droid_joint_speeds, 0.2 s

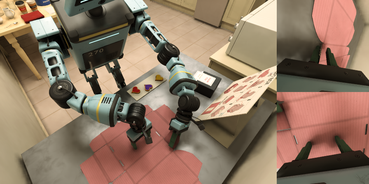R joints 109 11 -87 59 76 -79 38, 650 -77 816, 14 2 -99, 18 -98 0, 79. L joints 101 7 -69 35 92 -54 28, 744 38 824, 33 -57 -76, 9 -78 62, 23. Torso joints 376. Base. Camera 913 -232 1555, -55 31 -77, 52 85 -3

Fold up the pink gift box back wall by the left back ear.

[0.00, 0.00, 0.00, -0.01, 0.00, 0.00, -0.01, 0.27, 0.01, -0.03, -0.01, -0.05, -0.01, -0.01, -0.02, 0.87, 0.000, 0.000, 0.000, 0.00]
